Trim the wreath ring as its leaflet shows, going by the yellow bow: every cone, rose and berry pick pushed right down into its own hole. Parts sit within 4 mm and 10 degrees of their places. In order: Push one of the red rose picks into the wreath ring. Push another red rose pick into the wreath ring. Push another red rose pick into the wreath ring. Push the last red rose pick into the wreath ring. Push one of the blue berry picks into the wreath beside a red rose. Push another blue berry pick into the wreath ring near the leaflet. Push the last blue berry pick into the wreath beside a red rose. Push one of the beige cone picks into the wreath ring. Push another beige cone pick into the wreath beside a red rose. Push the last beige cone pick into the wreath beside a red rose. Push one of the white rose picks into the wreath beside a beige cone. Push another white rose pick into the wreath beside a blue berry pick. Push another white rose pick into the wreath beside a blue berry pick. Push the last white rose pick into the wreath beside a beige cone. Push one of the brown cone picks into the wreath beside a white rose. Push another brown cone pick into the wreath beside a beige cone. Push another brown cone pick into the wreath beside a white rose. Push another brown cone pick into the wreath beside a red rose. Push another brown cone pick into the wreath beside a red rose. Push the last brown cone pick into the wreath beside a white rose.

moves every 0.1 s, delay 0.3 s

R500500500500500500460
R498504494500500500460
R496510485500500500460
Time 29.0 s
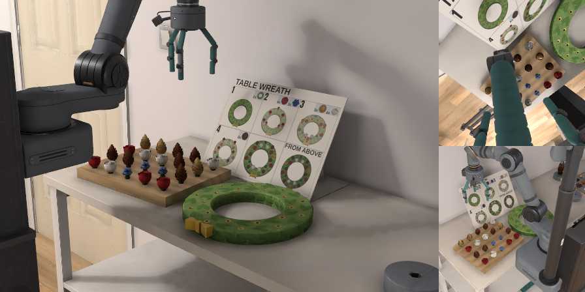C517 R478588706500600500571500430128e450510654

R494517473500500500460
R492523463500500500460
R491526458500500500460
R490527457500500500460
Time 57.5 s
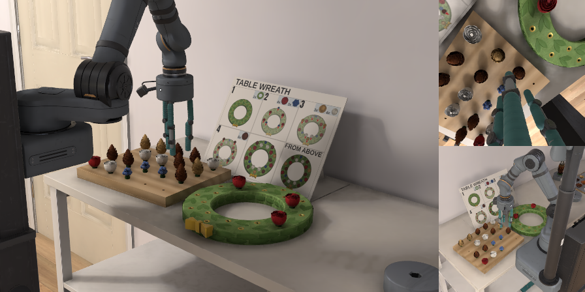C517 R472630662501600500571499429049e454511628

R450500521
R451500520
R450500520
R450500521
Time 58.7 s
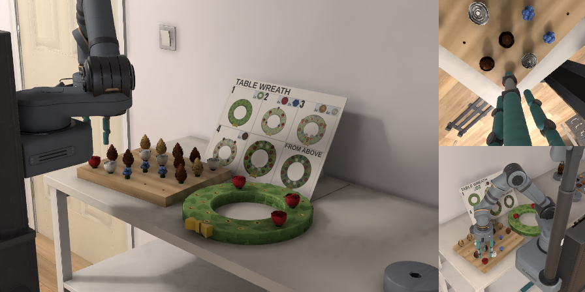C517 R410634686501600499571499429049e423516650

R501502500
R501509500
R501516499e498512505
R500521499
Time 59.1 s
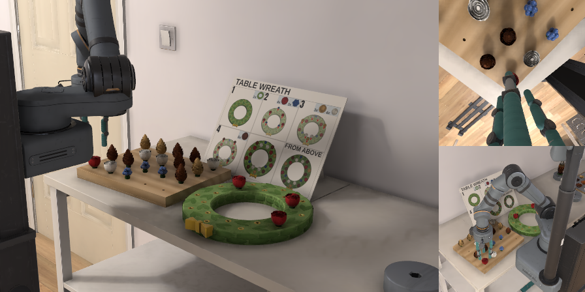C517 R409635687500600500571500429049e422516651

R500523499
R500521500
R500516501501500500482
R500509500
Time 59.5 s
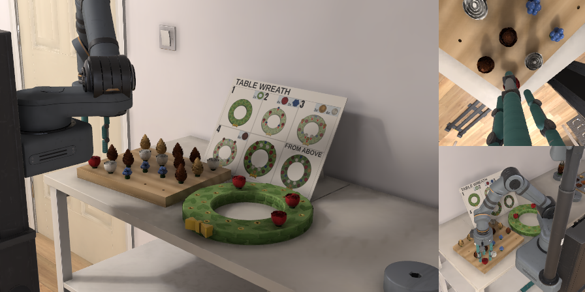C517 R410640687500600499571499429049e422521653

hold
R500501500
hold
hold
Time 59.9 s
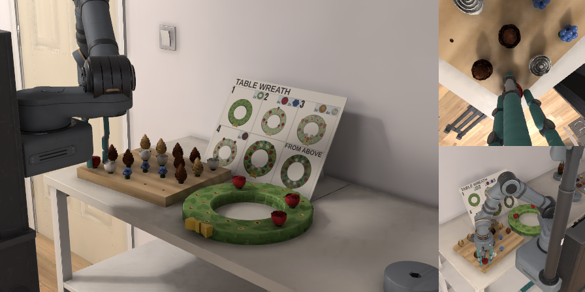C517 R410648687500600500571500429043e420525656

R500500500500500500495
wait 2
R500491500
R500479500
R502466499
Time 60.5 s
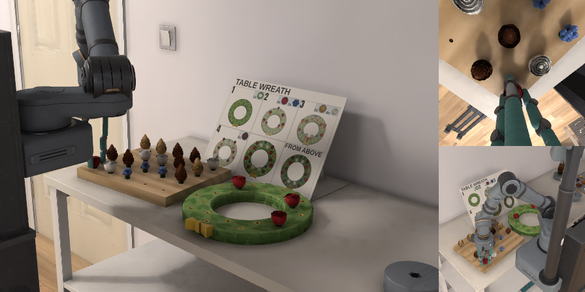C517 R410648687500600500571500429035e420525656

R506459496
R516460489
R527466481
R537479474
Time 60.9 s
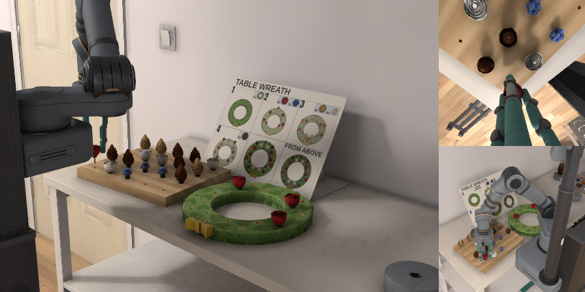C517 R410637686500600501571501429035e422519652

R543492470
R545499468
R545500469
R545500468
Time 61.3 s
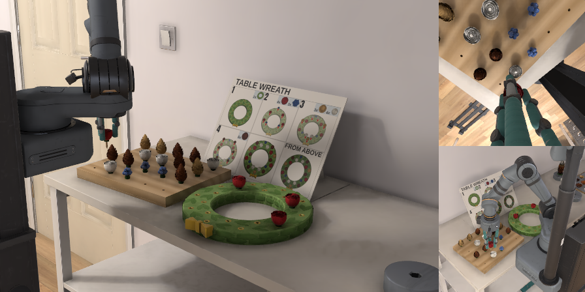C517 R421625679500600501571501430035e430509638

R546500468
R546500468
R545500469
R544500469
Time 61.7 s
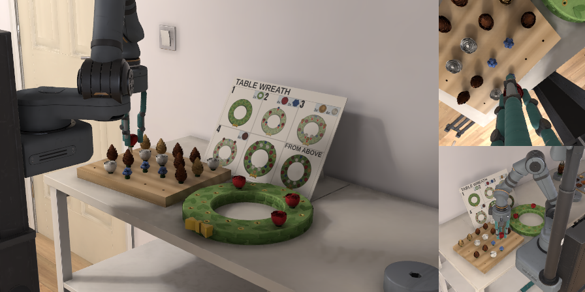C517 R443625664499600501571501430035e440506627

R545500469e517503479
R545501469e517504480
R545502468e518505481
R543508470
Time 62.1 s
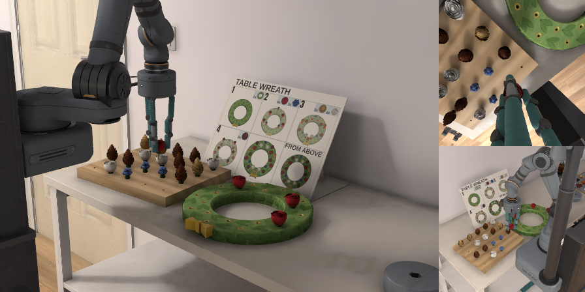C517 R463625651499600501571501430035e448505617

R539515473
R526521483
R513523492
R505514498
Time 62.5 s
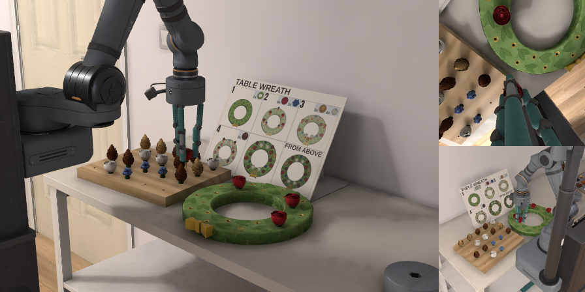C517 R480627639499600501571501430035e457508609

hold
hold
R499500500
hold
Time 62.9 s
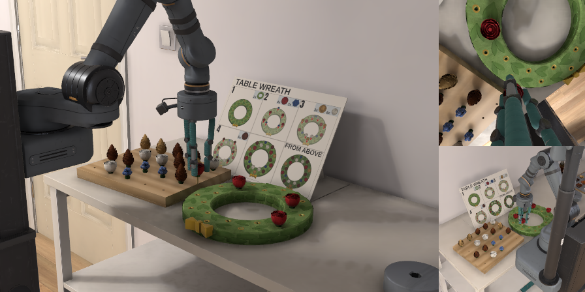C517 R488635634500600500571500429035e464512610

R500505500
R500513500
R501518500
R500518500
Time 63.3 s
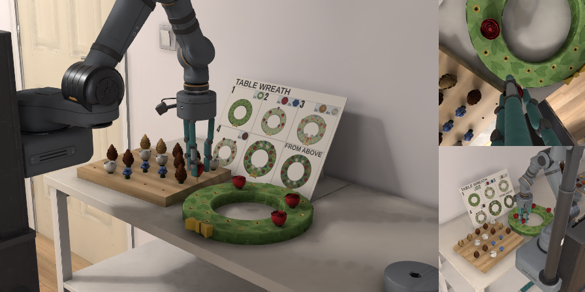C517 R487635634500600500571500429035e464512610

R500517500
R500514499
R500512500500500500500
R499512500
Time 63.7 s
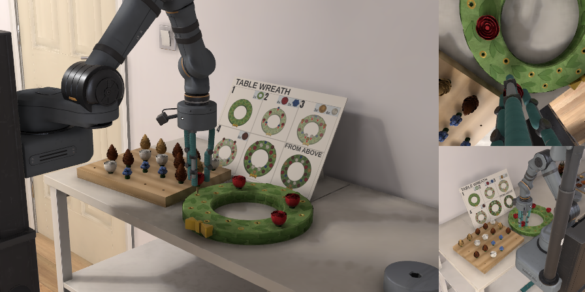C517 R488642634500600500571500429035e467516613

R500509500
R500504500
hold
hold
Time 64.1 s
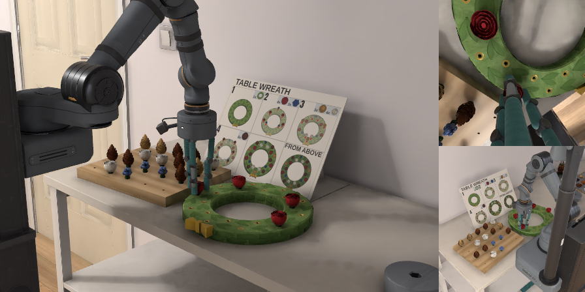C517 R487648634500600500571500429035e470520616

R500502500500500500514
hold
R500501500
hold
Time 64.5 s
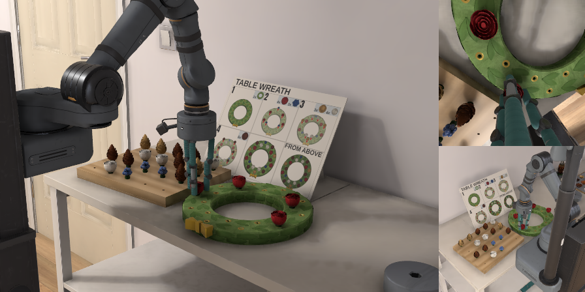C517 R487648634500600500571500429035e470521616

R500499500
hold
hold
hold
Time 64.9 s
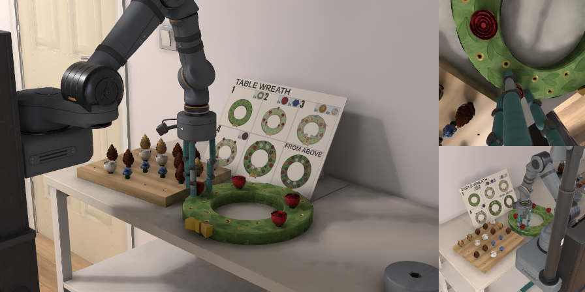C517 R487648634500600500571500429049e470521616

R500488500
R499475501
R495464506
R489460514499500500491
R480471527499499501500
R472485538500498501500
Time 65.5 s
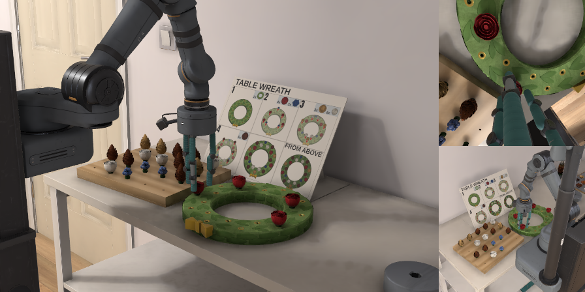C517 R487643634500600501571500429049e468517614

R469495543500497500500
R468499543500496500500
R467502542500496501500e487507528
R470505539500496501500
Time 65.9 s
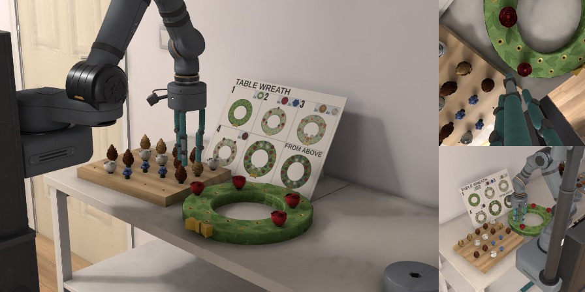C517 R481631642500600500571500430040e458510615

R478511530
R486514519501498500500
R493509509
hold
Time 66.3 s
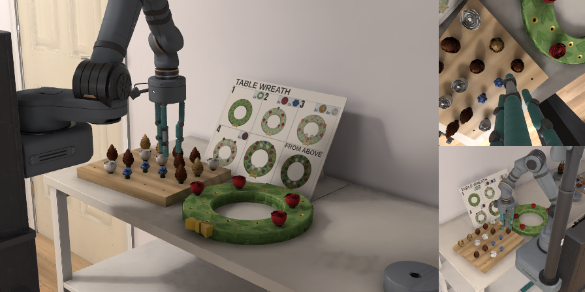C517 R467631660500600500575500434040e452512628

R500500499
hold
R501502500
R501508501
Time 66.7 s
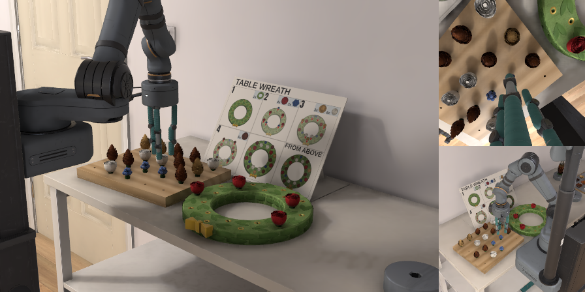C517 R461635667500600500577500436040e451514633

R501516501
R501521501
R500523500
R500520500
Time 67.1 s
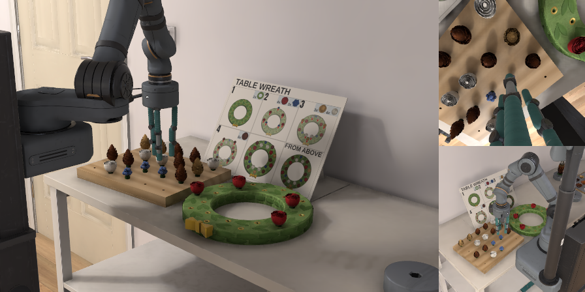C517 R462636667500600500577500436040e451515634

R500515500500500500481
R500509500
R500504500
hold
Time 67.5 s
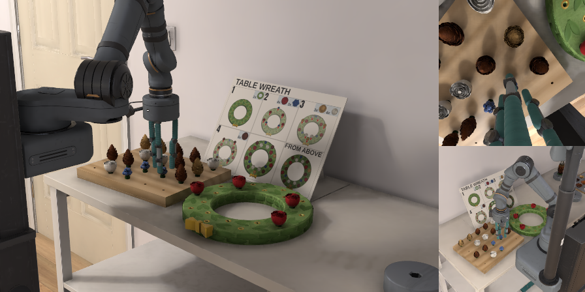C517 R462646668500600500577500436040e453521640

hold
hold
hold
R500500500500500500493
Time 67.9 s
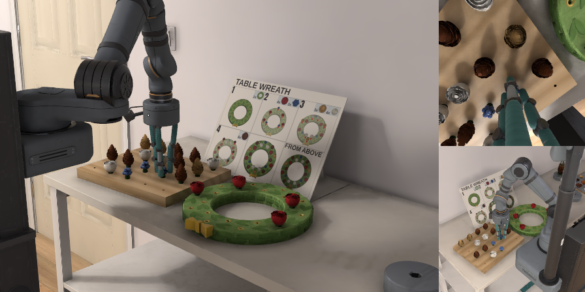C517 R462648668500600500577500436027e454522641

R500500500500500500504
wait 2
R500490500
R500478500
R501465498
R505458494
R514460483
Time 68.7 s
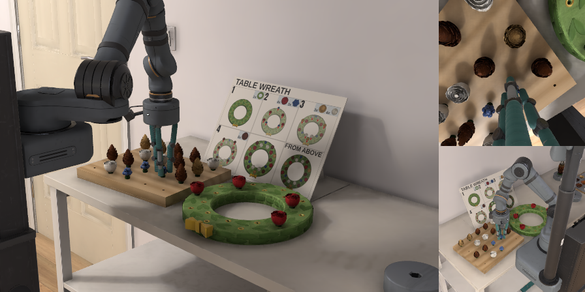C517 R462648668500600500577500436026e453521640

R523467471
R530480461
R534493456
R535499455
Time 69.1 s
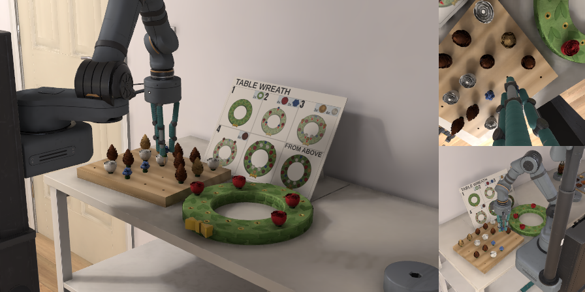C517 R465630665500600501577500436026e452511628

R535500456
R535500455
R536501455
R536501455
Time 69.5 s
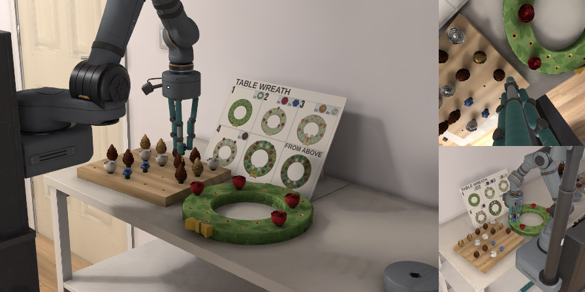C517 R479625647499600501577501436026e456508614

R535500455
R535500455e514507474
R535500455e515509475
R535500455e516508477
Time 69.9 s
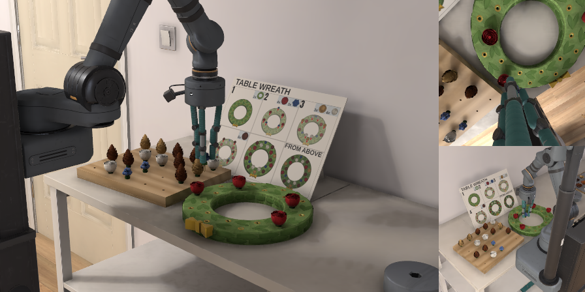C517 R492625630499600501577501436026e463508602

R535501456e518510478
R535505457e520513479
R532510460e521515481
R523516471e518515486
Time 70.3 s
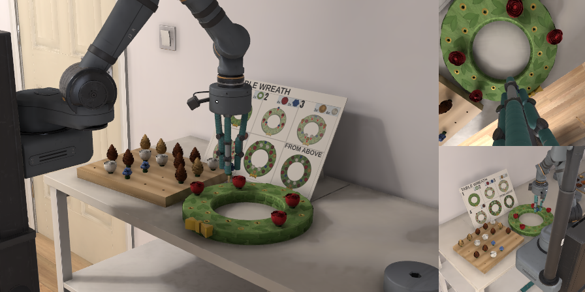C517 R508625611499600501577501436026e470512592

R513519484
R505513494499500499500
hold
hold
